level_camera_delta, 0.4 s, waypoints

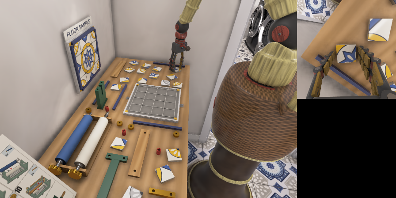R 215 618 1158, 0 100 -1, -83 -1 -55, 67. Base. Camera 646, 2 62 79, 100 -3 0

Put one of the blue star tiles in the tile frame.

R500500500500500500479 B500500500
